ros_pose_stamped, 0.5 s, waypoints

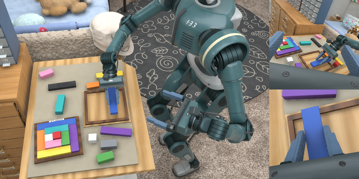R 454 29 77, 11 62 -77, 98 -19 -1, 34. L 361 330 373, 66 -75 -7, -74 -67 10, 110. Base. Camera 638 885 1163, -21 -62 -75, -95 32 0
right_pose: {position: {x: 0.4539, y: 0.0286, z: 0.0768}, orientation: {x: -0.728, y: -0.598, z: -0.256, w: 0.217}}
right_gripper: {position: 0.0342}
left_pose: {position: {x: 0.3608, y: 0.3304, z: 0.3733}, orientation: {x: 0.681, y: -0.266, z: 0.607, w: 0.310}}
left_gripper: {position: 0.1100}
base: {forward: 0.0000, left: 0.0000, turn_left: 0.000}

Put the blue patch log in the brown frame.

right_pose: {position: {x: 0.4245, y: 0.0351, z: 0.0583}, orientation: {x: -0.725, y: -0.602, z: -0.258, w: 0.214}}
right_gripper: {position: 0.0005}
left_pose: {position: {x: 0.3607, y: 0.3304, z: 0.3733}, orientation: {x: 0.681, y: -0.266, z: 0.607, w: 0.310}}
base: {forward: -0.0002, left: 0.0001, turn_left: 0.000}
